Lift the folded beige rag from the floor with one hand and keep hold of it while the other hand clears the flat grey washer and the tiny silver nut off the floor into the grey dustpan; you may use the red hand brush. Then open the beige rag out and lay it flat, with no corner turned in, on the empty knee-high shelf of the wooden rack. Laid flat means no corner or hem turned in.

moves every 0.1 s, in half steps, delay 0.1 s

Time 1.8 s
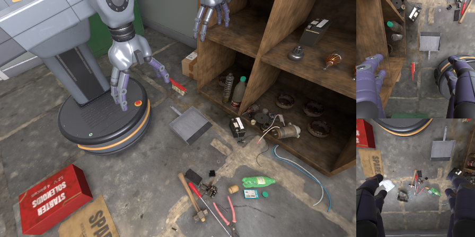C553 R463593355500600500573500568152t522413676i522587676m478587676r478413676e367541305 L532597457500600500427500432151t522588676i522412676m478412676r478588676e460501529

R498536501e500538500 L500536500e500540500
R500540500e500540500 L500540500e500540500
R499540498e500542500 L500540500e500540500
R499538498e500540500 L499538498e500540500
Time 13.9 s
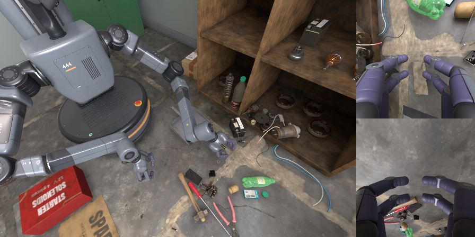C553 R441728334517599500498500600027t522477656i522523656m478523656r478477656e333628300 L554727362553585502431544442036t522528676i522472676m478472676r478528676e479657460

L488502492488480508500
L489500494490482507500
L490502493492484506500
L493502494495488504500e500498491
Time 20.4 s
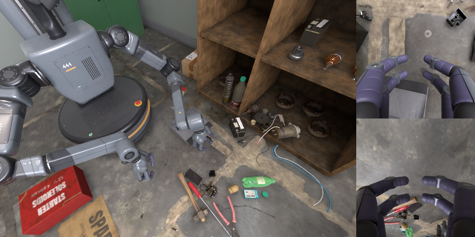C553 R441728334517599500498500600027t522477656i522523656m478523656r478477656e332628300 L526735378520598501433514427036t522528676i522472676m478472676r478528676e473661477

L583490545499506522500
L577490542500506520500
L559492532501506517500
L541494523501504511500
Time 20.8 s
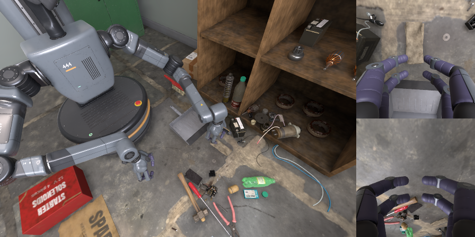C553 R441728334517599500498500600027t522477656i522523656m478523656r478477656e333628300 L543733387503600500428502431036t522528676i522472676m478472676r478528676e478656476

L518498511500502504500
L505498502
hold
L500500500
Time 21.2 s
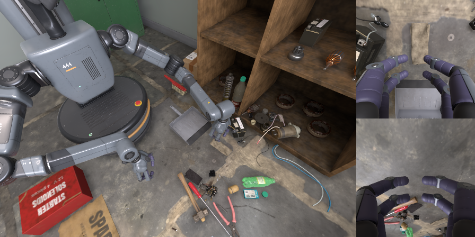C553 R441728334517599500498500600027t522477656i522523656m478523656r478477656e333628300 L547732389499600500427499432036t522528676i522472676m478472676r478528676e480654474

L500502500
L507514497505500496500
L515528489507500492500
L521542484510500489500e502504457
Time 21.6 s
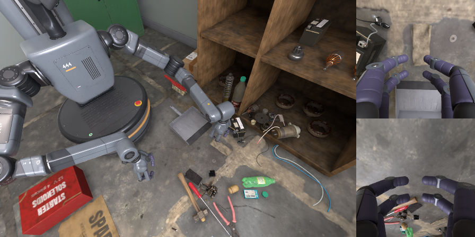C553 R441728334517599500498500600027t522477656i522523656m478523656r478477656e333628300 L548735389501600502427502432036t522528676i522472676m478472676r478528676e480655472

L526550484513500485500
L518548487510500489500
L508540494506500493500
L504532498
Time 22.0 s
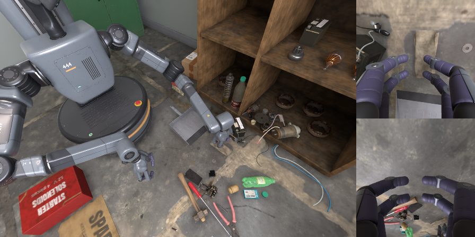C553 R441728334517599500498500600027t522477656i522523656m478523656r478477656e333628300 L552745386509599510428513432036t522528676i522472676m478472676r478528676e479656462

L502526499
L499512498
L500502500
hold
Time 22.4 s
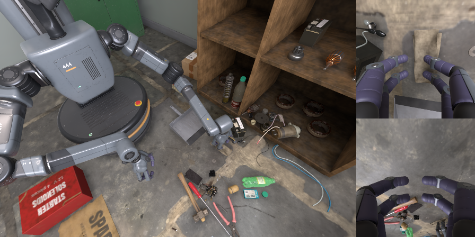C553 R441728334517599500498500600027t522477656i522523656m478523656r478477656e333628300 L553749386510599510428514432036t522528676i522472676m478472676r478528676e478657459

hold
L491502504497500499500
L481502511
L475502514
L474500510
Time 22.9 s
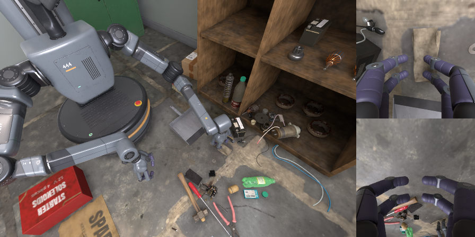C553 R441728334517599500498500600027t522477656i522523656m478523656r478477656e332628300 L551750387511599509428514432036t522528676i522472676m478472676r478528676e478658463

L474500510
L474500510
L475500512
L475502512
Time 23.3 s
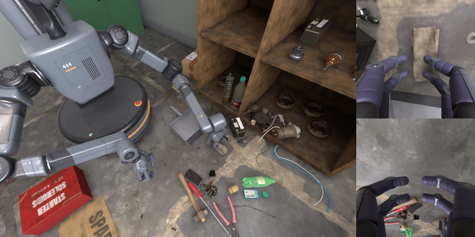C553 R441728334517599500498500600027t522477656i522523656m478523656r478477656e332628300 L545749389511599509428514432036t522528676i522472676m478472676r478528676e476659469

L476500509e500498524
L477500508
L487500506
hold
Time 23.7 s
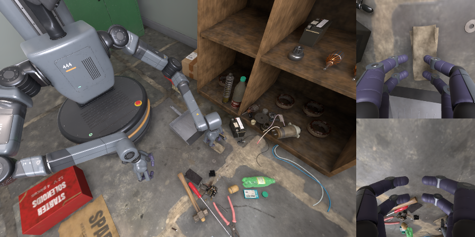C553 R441728334517599500498500600027t522477656i522523656m478523656r478477656e332628300 L539749392511599509428514432036t522528676i522472676m478472676r478528676e476659474

hold
L489500496
L476500491
L473500490
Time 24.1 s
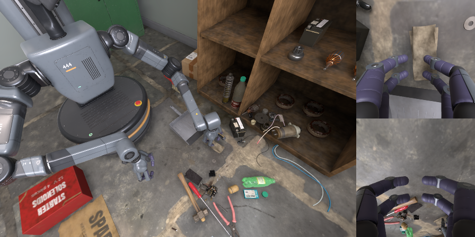C553 R441728334517599500498500600027t522477656i522523656m478523656r478477656e332628300 L538749391511599509428514432036t522528676i522472676m478472676r478528676e475659475

L475500489
L473502490
L473502488501500502500
L473500490
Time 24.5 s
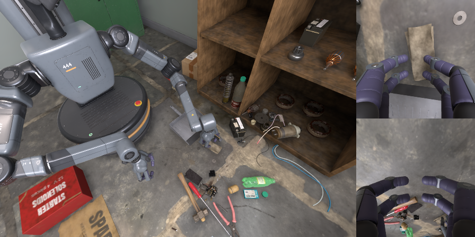C553 R441728334517599500498500600027t522477656i522523656m478523656r478477656e332628300 L532750389511599509428514432036t522528676i522472676m478472676r478528676e474661476

L476500491
L486500493
hold
hold
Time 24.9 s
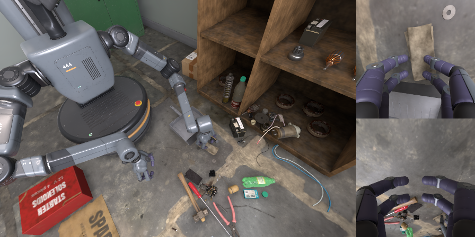C553 R441728334517599500498500600027t522477656i522523656m478523656r478477656e332628300 L527750387510599509428514432036t522528676i522472676m478472676r478527676e473662475

hold
L500476500
L502452495
L508442470492500497500
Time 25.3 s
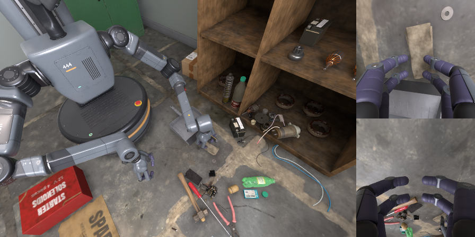C553 R441728334517599500498500600027t522477656i522523656m478523656r478477656e332628300 L527746387510599509428514432036t522528676i522472676m478472676r478528676e473661476

L515446442487500495500e511490482
L520460420483502492500
L524476405481502491500
L524484400479502492500
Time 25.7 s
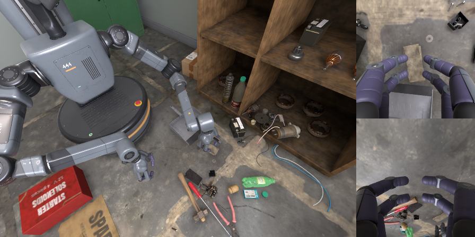C553 R441728334517599500498500600027t522477656i522523656m478523656r478477656e332628300 L531736372514599499428510432036t522528676i522472676m478472676r478528676e475660472

L524482400476502491500
L526484400478502490500e499500445
L526488400478502490500e497498442
L526492400477502489500e492500440
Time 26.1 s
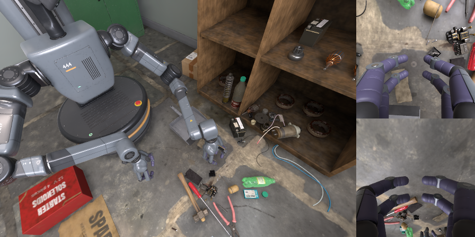C553 R441728334517599500498500600027t522477656i522523656m478523656r478477656e333628300 L537732349520596483427503431036t522528676i522472676m478472676r478528676e475661459

L526500400478500486500e488498437
L528508399480500485500e488496431
L529514401481500482500e482494424
L528516403481500482500e476490421
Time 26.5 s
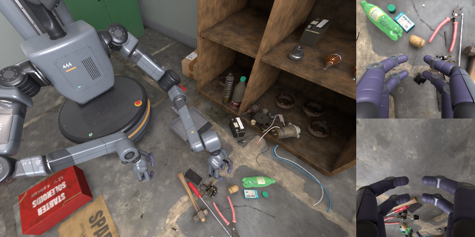C553 R441728334517599500498500600027t522477656i522523656m478523656r478477656e333628300 L544733326529591469427500432036t522528676i522472676m478472676r478528676e473660443

L525516411483502483500e475482419
L520514429487500486500
L515510451489500490500
L508506474
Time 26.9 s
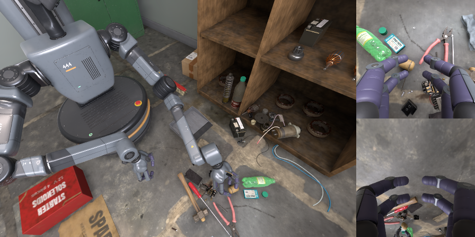C553 R441728334517599500498500600027t522477656i522523656m478523656r478477656e333628300 L549735308537584460427500432036t522528676i522472676m478472676r478528676e468655424

hold
hold
hold
L505500506496504495500t500504500i500496500m500496500r500504500
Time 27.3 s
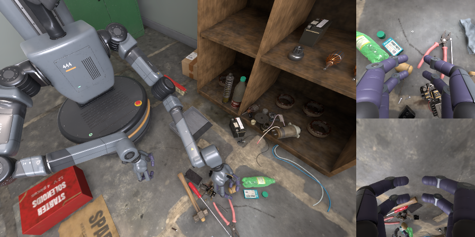C553 R441728334517599500498500600027t522477656i522523656m478523656r478477656e333628300 L550736306539582458427500432036t522528676i522472676m478472676r478528676e466654421

L510500513489510492500t500513500i500487500m500487500r500513500
L516502519486516489500t500516500i500483500m500483500r500516500
L518500520483522488500i500487500m500487500
L519500522481524487500
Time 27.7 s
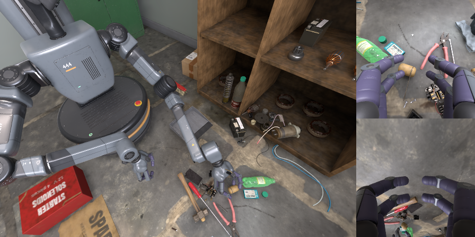C553 R441728334517599500498500600027t522477656i522523656m478523656r478477656e333628300 L552736309540576448421500439062t522541676i522460676m478460676r478540676e468658429

L519500522481522487500
L515502517484516490500
L512500512490512493500r500501500
L505500506495506498500
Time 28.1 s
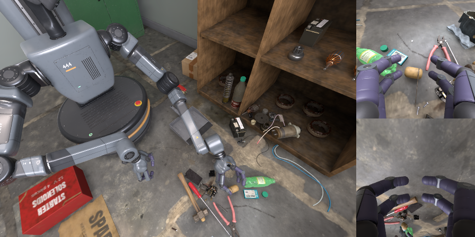C553 R441728334517599500498500600027t522477656i522523656m478523656r478477656e332628300 L556736313537565434413500451069t522544676i522456676m478456676r478544676e471660440

hold
hold
hold
L501510493500506500500
L506520489500510500500
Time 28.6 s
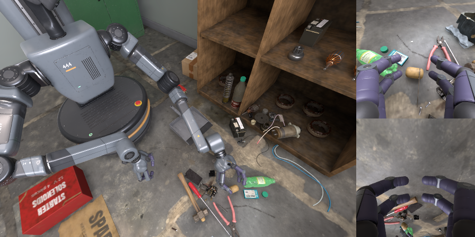C553 R441728334517599500498500600027t522477656i522523656m478523656r478477656e333628300 L556735313536564432412500453069t522544676i522456676m478456676r478544676e472660441

L508524489502508499500
L509522491502506499500
L506520493500506500500
L503516496
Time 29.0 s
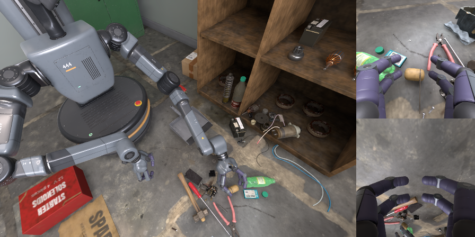C553 R441728334517599500498500600027t522477656i522523656m478523656r478477656e333628300 L558741311532564430409500458069t522544676i522456676m478456676r478544676e473656434

L500516500
L500514500
L501510502
hold
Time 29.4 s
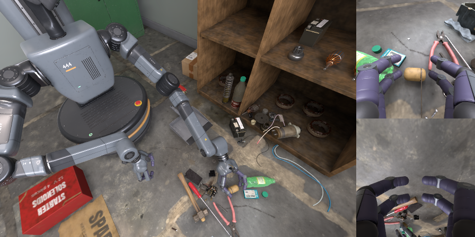C553 R441728334517599500498500600027t522477656i522523656m478523656r478477656e333628300 L558744310531564430409500460069t522544676i522456676m478456676r478544676e472654429

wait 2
Lt500492500i500509500m500509500r500491500
Lt500498500i500503500m500503500r500497500
Lt500494500i500508499m500508499r500492499
Lt500495500i500505500m500505500r500495500
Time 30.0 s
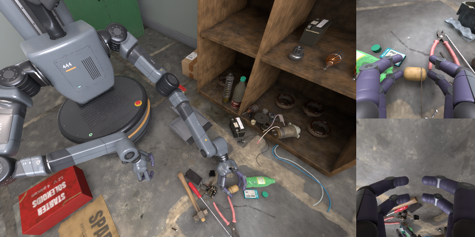C553 R441728334517599500498500600027t522477656i522523656m478523656r478477656e333628300 L558745310531564430409500460060t522540676i522461676m478460676r478540676e472654428

Lt500495500i500505500m500505500r500495500
Lt500499500i500501500m500501500r500499500
Lt500498499i500504499m500506499r500494499
L500500500t500494498i500509497m500512497r500488497
